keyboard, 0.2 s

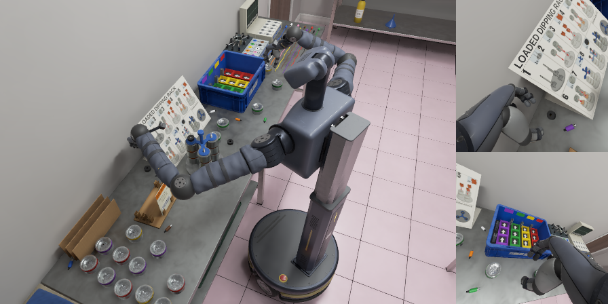R 189 992 1534, -7 100 -6, -63 0 78, 42, tips 15 18 125, 24 75 126, 6 75 125, -10 40 66, -22 39 60. L -430 1122 1054, 0 100 -2, 52 -2 -85, 51, tips 15 -14 124, 24 -80 125, 6 -80 125, -10 -40 66, -22 -39 60. Base. Camera 1305, -3 74 67, 100 4 0

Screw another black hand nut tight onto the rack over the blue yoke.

L> a12 f36 w10 q8
